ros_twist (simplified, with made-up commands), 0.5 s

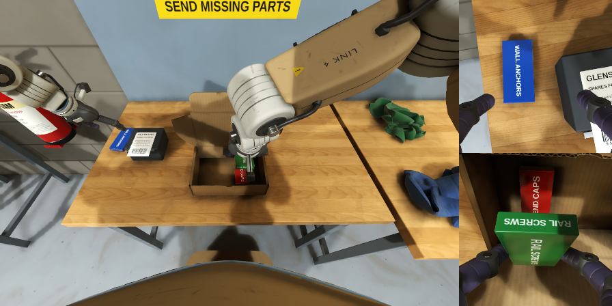R 412 -41 135, 42 0 -91, -1 100 -1, 49, tips 0 -34 146, 0 32 146. L 534 429 131, 41 -6 -91, -13 -99 0, 83, tips 0 50 147, 0 -50 147. Base. Head 0 53. Camera 97 4 559, 60 0 -80, 0 -100 0

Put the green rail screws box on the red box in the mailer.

right_twist: {linear: {x: 0.001, y: 0.000, z: 0.001}, angular: {x: 0.01, y: 0.01, z: 0.00}}
right_gripper: {position: 0.035}
right_thumb: {thumb_x: 0.000, thumb_y: 0.000, thumb_z: 0.000}
right_index: {index_x: 0.000, index_y: 0.000, index_z: 0.000}
left_twist: {linear: {x: 0.042, y: 0.053, z: -0.022}, angular: {x: 0.00, y: 0.00, z: 0.01}}
left_gripper: {position: 0.083}
left_thumb: {thumb_x: 0.000, thumb_y: 0.000, thumb_z: 0.000}
left_index: {index_x: 0.000, index_y: 0.000, index_z: 0.000}
cmd_vel: {linear: {x: 0.000, y: 0.000}, angular: {z: 0.000}}
head: {pan: 0.00, tilt: 0.00}
